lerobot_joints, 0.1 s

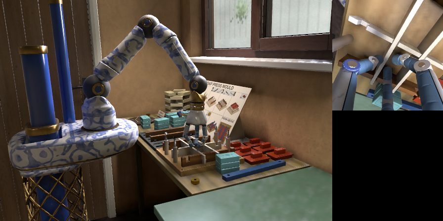R joints 0 39 -32 114 30 40 -50, 424 -182 65, -6 1 -100, 100 -3 -6, 18, tips 0 -17 146, 15 9 146, -15 8 147. Torso joints 542. Base. Camera -78 -1224 468, 33 92 -21, 94 -35 -4
{"j1.pos": -0.3, "j2.pos": 39.2, "j3.pos": -32.3, "j4.pos": 113.6, "j5.pos": 30.2, "j6.pos": 39.5, "j7.pos": -49.6, "grip.pos": 13, "thumb_x.pos": 0.0, "thumb_y.pos": -17.2, "thumb_z.pos": 146.5, "index_x.pos": 14.7, "index_y.pos": 8.8, "index_z.pos": 146.2, "middle_x.pos": -14.8, "middle_y.pos": 8.4, "middle_z.pos": 146.5, "t1.pos": 542.0, "forward.pos": 0.0, "left.pos": 0.0, "turn_left.pos": 0.0}

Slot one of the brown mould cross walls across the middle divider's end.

{"j1.pos": -6.6, "j2.pos": 37.5, "j3.pos": -35.4, "j4.pos": 115.4, "j5.pos": 31.0, "j6.pos": 40.6, "j7.pos": -38.5, "grip.pos": 23, "thumb_x.pos": 0.0, "thumb_y.pos": -24.6, "thumb_z.pos": 146.5, "index_x.pos": 21.3, "index_y.pos": 12.7, "index_z.pos": 146.3, "middle_x.pos": -21.3, "middle_y.pos": 12.1, "middle_z.pos": 146.5, "t1.pos": 542.0, "forward.pos": -0.1, "left.pos": 0.2, "turn_left.pos": 0.0}
